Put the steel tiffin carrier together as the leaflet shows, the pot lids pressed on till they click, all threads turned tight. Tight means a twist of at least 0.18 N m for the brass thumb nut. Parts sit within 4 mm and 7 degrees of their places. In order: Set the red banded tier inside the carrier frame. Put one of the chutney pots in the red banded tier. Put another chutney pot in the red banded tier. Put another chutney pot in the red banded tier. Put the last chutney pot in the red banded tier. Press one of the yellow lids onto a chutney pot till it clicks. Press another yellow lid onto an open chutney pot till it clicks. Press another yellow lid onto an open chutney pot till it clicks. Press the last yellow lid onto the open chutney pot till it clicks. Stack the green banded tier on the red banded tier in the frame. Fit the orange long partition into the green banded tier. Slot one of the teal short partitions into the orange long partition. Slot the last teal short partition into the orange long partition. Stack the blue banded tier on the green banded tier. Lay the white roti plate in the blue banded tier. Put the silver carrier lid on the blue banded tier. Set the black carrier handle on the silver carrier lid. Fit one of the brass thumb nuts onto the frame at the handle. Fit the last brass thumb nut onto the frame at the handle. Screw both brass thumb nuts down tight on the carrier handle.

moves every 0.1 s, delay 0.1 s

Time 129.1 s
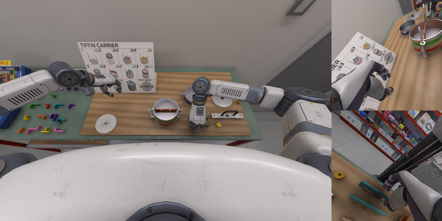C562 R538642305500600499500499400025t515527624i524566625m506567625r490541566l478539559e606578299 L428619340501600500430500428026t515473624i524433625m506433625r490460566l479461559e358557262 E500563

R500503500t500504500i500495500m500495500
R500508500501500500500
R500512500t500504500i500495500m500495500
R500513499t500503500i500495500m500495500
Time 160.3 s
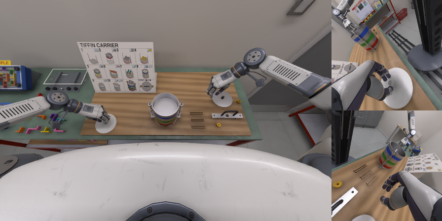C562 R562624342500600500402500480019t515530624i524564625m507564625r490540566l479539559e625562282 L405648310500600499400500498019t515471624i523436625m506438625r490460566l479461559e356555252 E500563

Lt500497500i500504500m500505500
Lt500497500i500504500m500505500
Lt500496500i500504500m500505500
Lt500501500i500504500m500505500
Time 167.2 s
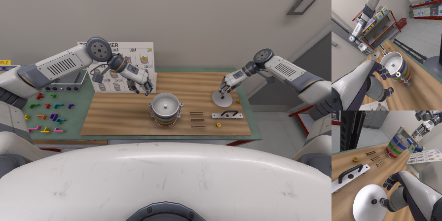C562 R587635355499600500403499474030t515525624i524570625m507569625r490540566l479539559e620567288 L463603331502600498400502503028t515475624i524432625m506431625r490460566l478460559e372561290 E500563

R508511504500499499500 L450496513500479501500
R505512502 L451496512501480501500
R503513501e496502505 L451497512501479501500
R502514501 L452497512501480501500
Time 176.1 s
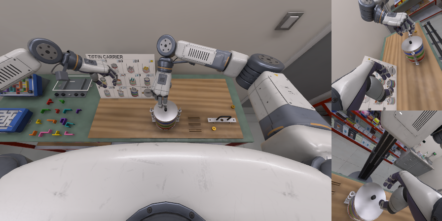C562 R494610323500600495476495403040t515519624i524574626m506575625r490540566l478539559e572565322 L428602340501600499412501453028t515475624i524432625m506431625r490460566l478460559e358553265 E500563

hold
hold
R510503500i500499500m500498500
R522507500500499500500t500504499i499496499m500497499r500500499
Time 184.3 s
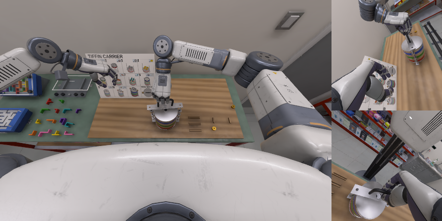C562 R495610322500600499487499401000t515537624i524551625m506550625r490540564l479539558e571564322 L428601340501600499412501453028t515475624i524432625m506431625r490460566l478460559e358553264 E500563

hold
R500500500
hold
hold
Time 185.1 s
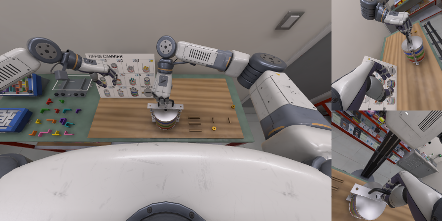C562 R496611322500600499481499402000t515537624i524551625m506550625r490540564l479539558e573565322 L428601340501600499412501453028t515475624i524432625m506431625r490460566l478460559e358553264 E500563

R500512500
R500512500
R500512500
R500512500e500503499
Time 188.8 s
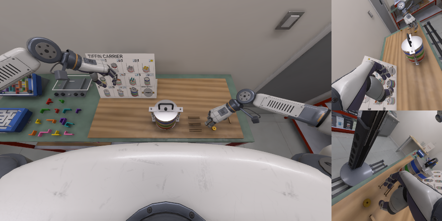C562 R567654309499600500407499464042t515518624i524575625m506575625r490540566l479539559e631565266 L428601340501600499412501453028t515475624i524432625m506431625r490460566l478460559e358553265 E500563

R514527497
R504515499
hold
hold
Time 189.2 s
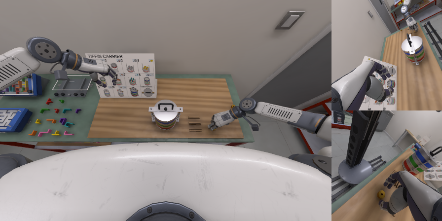C562 R574665308499600500404499472042t515518624i524575625m506575625r490540566l479539559e631567264 L428601340501600499412501453028t515475624i524432625m506431625r490460566l478460559e358553264 E500563

hold
hold
R500505500500501499500t500505500i500496500m500495500
R500509501
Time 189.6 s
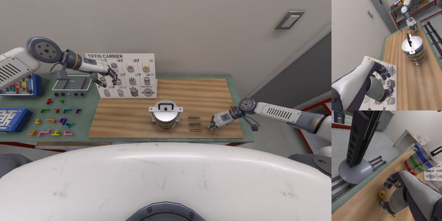C562 R574665308500600500404500472040t515519624i524574625m506574625r490540566l479539559e631568265 L428601340501600499412501453028t515475624i524432625m506431625r490460566l478460559e358553264 E500563

R500513500t500505500i500495500m500495500
R500511501500501500500t500504500i500496500m500495500
R500507500i500496500m500495500
Rt500503500i500496500m500495500
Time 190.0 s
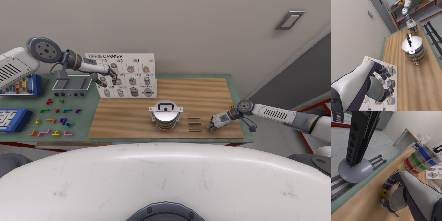C562 R574670308500600500404500474028t515525624i524568625m506567625r490540566l479539559e630570266 L428601340501600499412501453028t515475624i524432625m506431625r490460566l478460559e358553264 E500563

Rt500503500i500496500m500495500
R500500500t500503500i500496500m500495500
Rt500504500i500496500m500495500
Rt499499500i500495500m500500499
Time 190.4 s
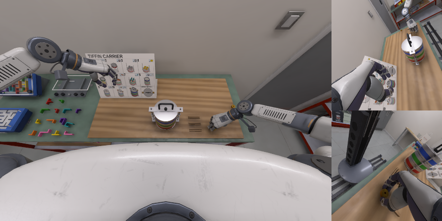C562 R574670308500600500404500474021t516527624i524563625m506562626r490540566l479539559e630570266 L428601340501600499412501453028t515475624i524432625m506431625r490460566l478460559e358553264 E500563

Rt499500500i500499500m500499500
Rt500506499i499499499m500497499r500500499
Rt502512497i499497498m500494498r500500497l500500497
R500495500t501509498i500498499m500496498l501500497
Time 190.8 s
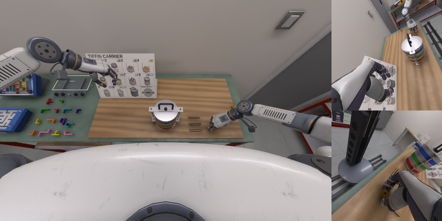C562 R574670308500600500404500474019t515528624i523563625m506561625r490540565l479539558e630570266 L428601340501600499412501453028t515475624i524432625m506431625r490460566l478460559e358553264 E500563

R499486500t501508498i500497499r500500497
R494473502500503500500t501509498i499495499m500495498r500500497l501501498
R485460503500507500500l501501498
R476453506500512500500t501510498r500500497l500500498
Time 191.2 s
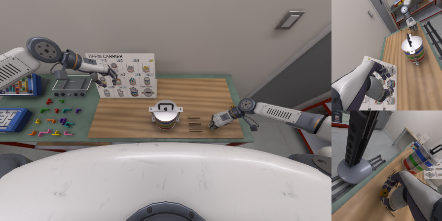C562 R572661309500600500403500477019t516528624i524562625m506561625r490540561l479540555e632566263 L428601340501600499412501453028t515475624i524432625m506431625r490460566l478460559e358553264 E500563

R468453508500516500500t501511497m499494498l500500498
R463458510500519500500t501512497i499494499r500501497l500500498
R460462511500520500500t501514496i499493498m500493497l500501498e501489505
R460466511500521501500r500501498e498494509
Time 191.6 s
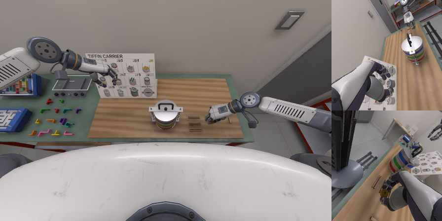C562 R559644312501600500400501500018t516529624i524562625m506561625r490541558l479540552e633561262 L428601340501600499412501453028t515475624i524432625m506431625r490460566l478460559e358553265 E500563

R459468511500521501500t501514496m500492497r500501498l500501499
R459471510500521501500i499493498l500501499
R459473510500521501500
R460475510499521500500m500493497r499502499
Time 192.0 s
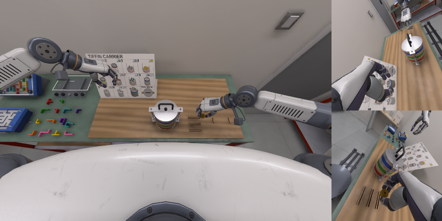C562 R543633316500600500404500527018t516529624i524562625m506560625r490542556l478542551e632562268 L428601340501600499412500453028t515475624i524432625m506431625r490460566l478460559e358553265 E500563

R459477510499521500500
R460479511500521500500
R460481511500521500500
R462484511500520501500
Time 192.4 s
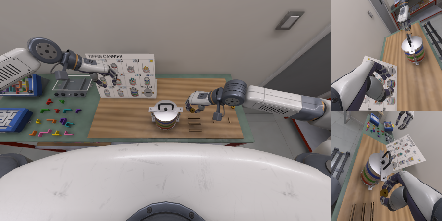C562 R527624320500600500415501552018t516529624i524562625m506560625r490543556l478542551e625568279 L428601340501600499412500453028t515475624i524432625m506431625r490460566l478460559e358553264 E500563

R465488510500519501500
R472496507500515500500
R481503504500510500500
R491507502500505500500
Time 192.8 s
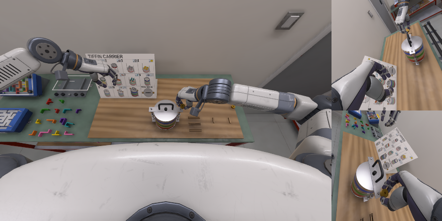C562 R516622323500600500427500569018t516529624i524562625m506560625r490543556l478542551e616576289 L428601340501600499412500453028t515475624i524432625m506431625r490460566l478460559e358553264 E500563

hold
hold
hold
hold
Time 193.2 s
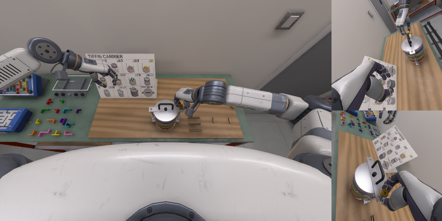C562 R515623323500600500428500570018t516529624i524562625m506560625r490543556l478542551e615577290 L428601340501600499412501453028t515475624i524432625m506431625r490460566l478460559e358553264 E500563

R499500500
R500502500501500500500
R500505500501500499500
R501507500501500499500
R501507500501500499500e500500501
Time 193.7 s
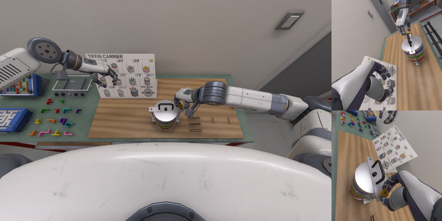C562 R515624323500600501428500570018t516529624i524562625m506560625r490543556l478542551e614578290 L428601340501600499412501453028t515475624i524432625m506431625r490460566l478460559e358553264 E500563

R500506500
R500506500
R500506500
hold
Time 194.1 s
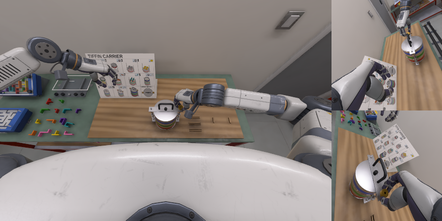C562 R515627323501600501428500570018t516529624i524562625m506560625r490543556l478542551e615578289 L428601340501600499412501453028t515475624i524432625m506431625r490460566l478460559e358553264 E500563

R500502500
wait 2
R500501500t501512497i499494498m499494498
R500502500t500505499i499498499m500498499
R500501500t500499500i500501500m500501500
R500499500t500497500i500503500m501503500
R500491500t500496500i500505500m500505500
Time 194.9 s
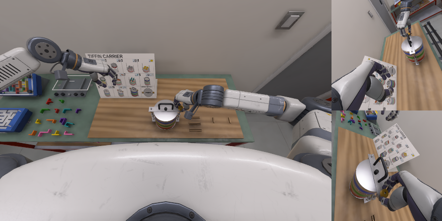C562 R515627323501600501428500570020t515527624i524563625m506561625r490543556l478542551e615578289 L428601340501600499412501453028t515475624i524432625m506431625r490460566l478460559e358553265 E500563

R502484501t500489500i500513500m500515500r500498504l500499503
R509482503t500492500i500511500
R519487505t500496500i500506500m500508500r500498507l501498506
R535496508r500500504l501499503
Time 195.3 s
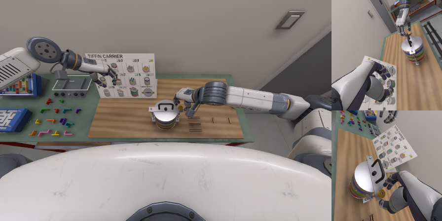C562 R518622324501600502428500570042t515518624i524575625m506575625r490541559l478541554e617574288 L428601340501600499412501453028t515475624i524432625m506431625r490460566l478460559e358553264 E500563

R549502512r500500503l500500503
R558508514m500499500r500500502l500500502
R559510515r500500502
R558512515r500500502l501500501
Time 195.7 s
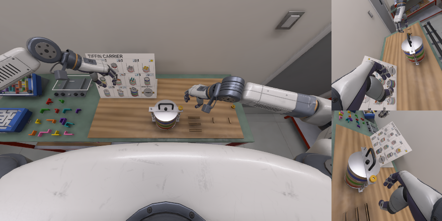C562 R536623328501600501428500570042t515518624i524575625m506575625r490541564l478540558e628565274 L428601340501600499412501453028t515475624i524432625m506431625r490460566l478460559e358553264 E500563

R558513515499500500500l501500501
R558514514r500499501
R559515515
R559516515
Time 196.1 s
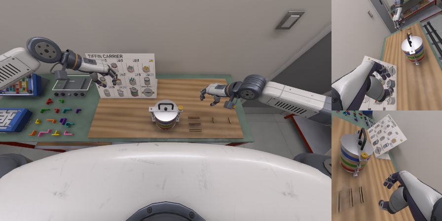C562 R558628334501600500428500570042t515518624i524575625m506575625r490540566l479539559e634558262 L428601340501600499412501453028t515475624i524432625m506431625r490460566l478460559e358553264 E500563

R559517515500500500500
R558518514
R558519514
R556520514500500500500
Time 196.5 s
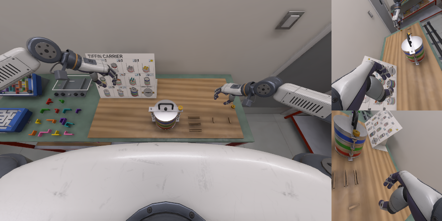C562 R581635340500600500429500570042t515518624i524575625m506575625r490540566l479539559e635556258 L428601340501600499412501453028t515475624i524432625m506431625r490460566l478460559e358553264 E500563

R556521514e499502504
R555523514
R554525514500500500500
R547528512
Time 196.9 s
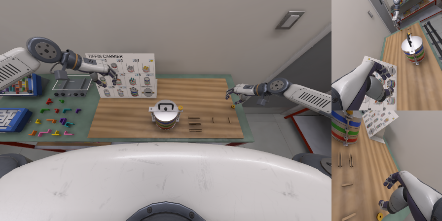C562 R603643346500600500429500570042t515518624i524575625m506575625r490540566l479539559e634558260 L428601340501600499412501453028t515475624i524432625m506431625r490460566l478460559e358553264 E500563

R539530510
R525535507
R512538503
R503535501
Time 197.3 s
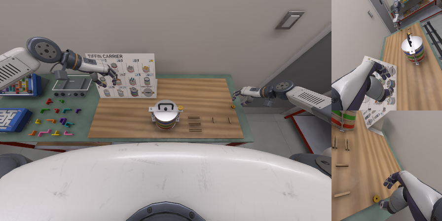C562 R616654349499600500429500570042t515518624i524575625m506575625r490540566l479539559e632564264 L428601340501600499412501453028t515475624i524432625m506431625r490460566l478460559e358553264 E500563

R501528500
R500516500
R500507500
hold
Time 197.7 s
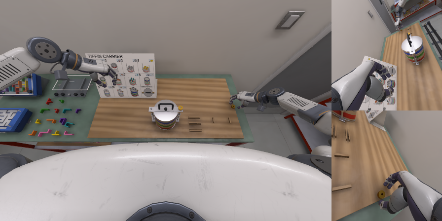C562 R616665349500600500429500570042t515518624i524575625m506575625r490540566l479539559e629572268 L428601340501600499412501453028t515475624i524432625m506431625r490460566l478460559e358553264 E500563

hold
hold
R500505500t500505500i500495500m500495500
R500509500
R499512499t500505500i500495500m500495500
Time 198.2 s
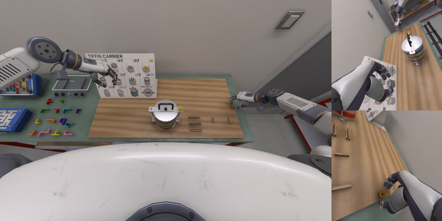C562 R617666349500600500429500570040t515520624i524574625m506574625r490540566l479539559e629572268 L428601340501600499412501453028t515475624i524432625m506431625r490460566l478460559e358553264 E500563

R500511500t500504500i500495500m500495500
R500507500t500504500i500495500m500495500
Rt500504500i500495500m500495500
Rt500504500i500495500m500495500
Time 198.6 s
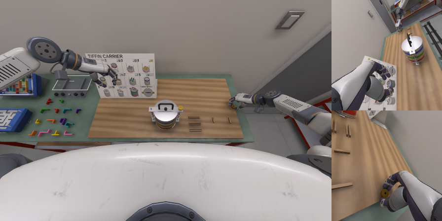C562 R617670349500600500429500570025t516526624i524566625m506566625r490540566l479539559e627575269 L428601340501600499412501453028t515475624i524432625m506431625r490460566l478460559e358553264 E500563

Rt499504500i500495500m500495500
Rt499500500i499495500m500495500
Rt500503499i499499499m500499499
Rt501510497i499497498m500498498r500500498l500500499
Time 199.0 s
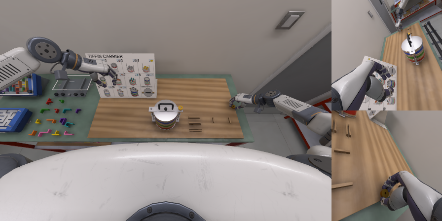C562 R617670349500600500429500570020t515527625i524562626m506562626r490540566l479539559e627575269 L428601340501600499412501453028t515475624i524432625m506431625r490460566l478460559e358553264 E500563

Rt502516495i499496498m500496497r500500497l500500497
Rt502515496i499494499m500494498r500500497l501500497
R499495500500499500500r500500497
R497485500t501512497i499492498r500500497l501501498
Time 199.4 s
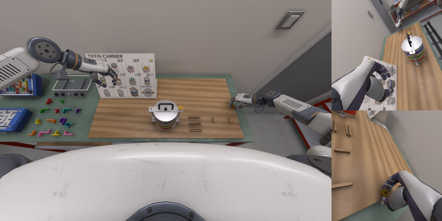C562 R617670349500600500429500570018t515530624i524563625m507562625r490540563l479540557e627575269 L428601340501600499412501453028t515475624i524432625m506431625r490460566l478460559e358553264 E500563

R490473499500496500500m499493497l500500498
R478462496500492500500r500500497l500500498e511474492
R464458493500487500500e510473493
R456459492500484500500r500501497l500501498
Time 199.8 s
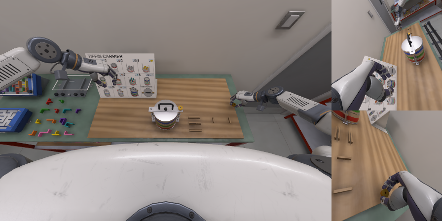C562 R611659348500600500424500565018t516530624i524563625m506562625r490540559l479540554e631566266 L428601340501600499412501453028t515475624i524432625m506431625r490460566l478460559e358553264 E500563

R450462491500481501500
R449465491499480501500
R447467491499480500500m500494498r500501499l500501499
R447469491500480500500
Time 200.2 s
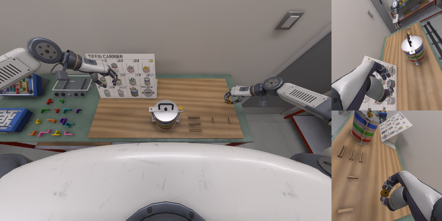C562 R595646345500600500412500547018t516530624i524562625m506562625r490541557l478541552e632563265 L428601340501600499412501453028t515475624i524432625m506431625r490460566l478460559e358553265 E500563

R445470490500480501500
R445471490500479501500r500501499l500500499e495499516
R443472490499479500500e492500523
R443473491500479500500e489502527
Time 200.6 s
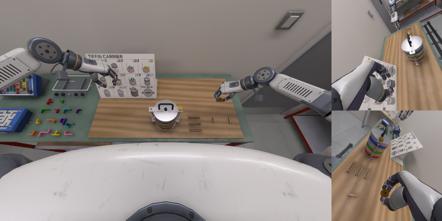C562 R574634341500600500402500521018t516530624i524562625m506562625r490542556l478542551e631562269 L428601340501600499412500453028t515475624i524432625m506431625r490460566l478460559e358553265 E500563

R443475490499479500500e486504530
R443476490500479501500
R443477490500479501500
R442478490500479501500
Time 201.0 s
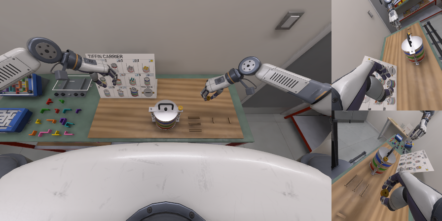C562 R549623336500600500401500490018t516530624i524562625m506562625r490542556l478542551e624563283 L428601340501600499412500453028t515475624i524432625m506431625r490460566l478460559e358553264 E500563

R441479490499478500500
R442480490499478500500e466502543
R442482490500478500500e462500543
R441483489500478500500e457500542
